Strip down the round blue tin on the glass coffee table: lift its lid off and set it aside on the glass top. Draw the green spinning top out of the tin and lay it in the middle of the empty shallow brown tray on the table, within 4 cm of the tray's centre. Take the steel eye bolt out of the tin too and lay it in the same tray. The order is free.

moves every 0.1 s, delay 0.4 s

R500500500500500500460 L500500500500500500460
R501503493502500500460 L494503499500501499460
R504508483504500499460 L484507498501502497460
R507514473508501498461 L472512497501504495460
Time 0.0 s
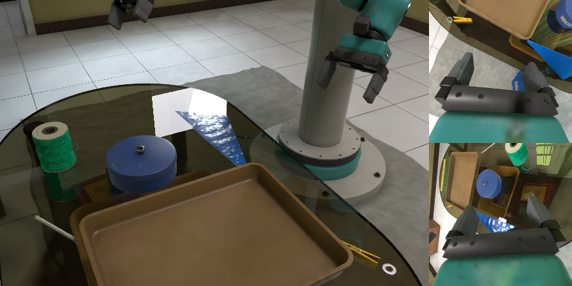C534 R444578504479565427424536554094 L563594439456576452430505571094

R509518466513501496500 L464516495501505493466
R509517467514501496500 L464516495501505494500
R506514475512501497500 L470513496501504495500
R506510481509500496500 L476511497501503495500
R506510479509500496500 L476511497501504495500
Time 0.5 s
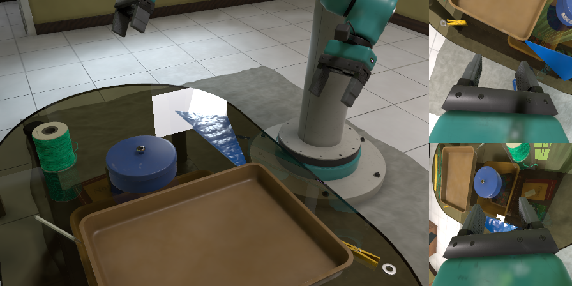C534 R446583495480572434425533558061 L554598438458578454433508574061

R506515472511500497500 L470515496501505495500
R508519463513500497500 L463520494501505493500
R509521460510501499500 L463523495502505492500
R509521461505501502500 L464524496502506493500
R508522462501500504500 L468524495502506494500
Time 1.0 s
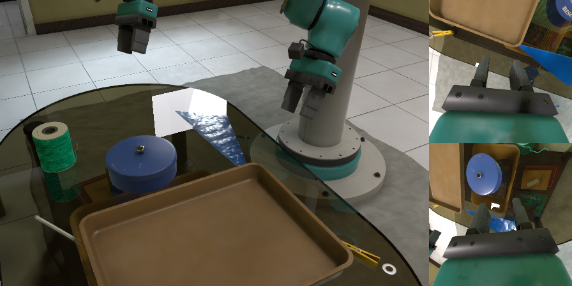C534 R450589483486585449428526564045 L540604436463583458440513579040

R507523463498500505500 L471525495501505494500
R507524464496500506500 L475523496501505495500
R507527463497501506500 L481519497501504496500
R507526467498501505500 L489513498501503497500
R505521476500501503500 L496507499
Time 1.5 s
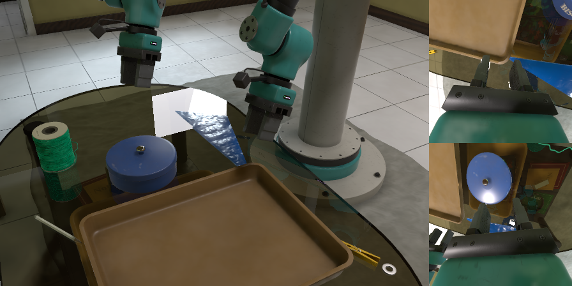C534 R454601462485591461428517567045 L520617434471588463450518585040

R502514485
R501506494
hold
R500500500
L500500500
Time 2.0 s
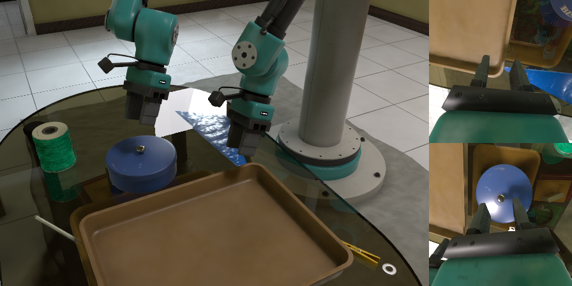C534 R458615443477589459428512568045 L511626433475591466457521588040

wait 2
R498510495 L497511499
R497520491 L494522497
R497524492501499500500 L494526496
R497521493 L493523495
R499517496 L494518495
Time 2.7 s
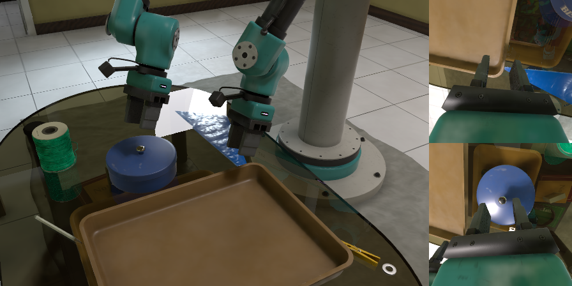C534 R458616442477588459428512568045 L511626432475591466457521588040

R500513498 L496513496
R499509499 L498508497
R500506500 L499505498
L500503499
hold
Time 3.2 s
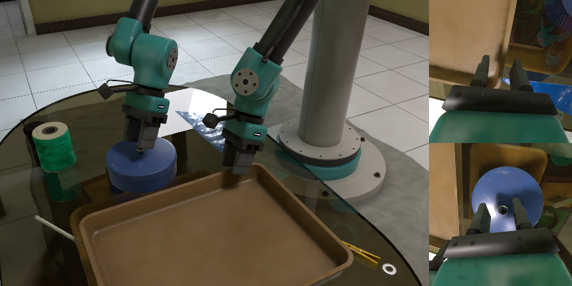C534 R457627438478589460427512567045 L507637430475591466457521588040

hold
R500500500500500500460 L499500500500500500460
R500500500500500500460
R500500500500500500460 L500500500
hold
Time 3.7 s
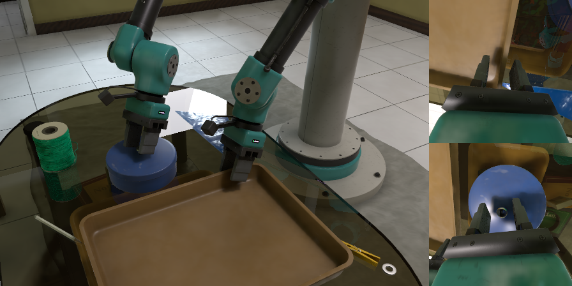C534 R457630438477589460427512567045 L507640430475591466457521588040

hold
hold
hold
hold
hold
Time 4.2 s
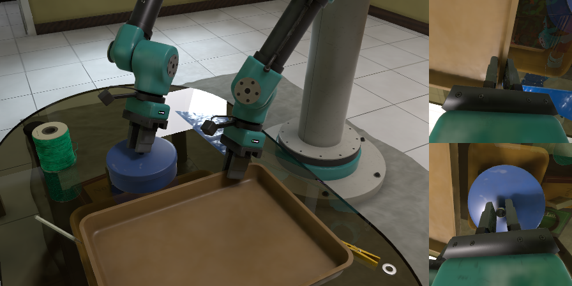C534 R457630438477589460427512567021 L507640430475591466457521588015

hold
R504499504 L506499504500502500500
R509499509 L512499509500503500500
R512499512 L515500511501502500500
R513500513 L514500512501502500500
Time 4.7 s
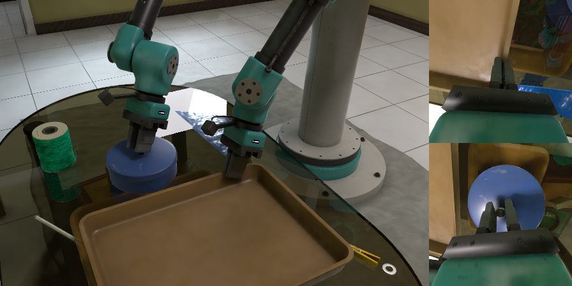C534 R457630438477589460427512567020 L507640430474591467457520588003

R512500512 L514500511501503500500
R510498510 L512500511501503500500
R506490507 L508500506
R502481503
R500477500
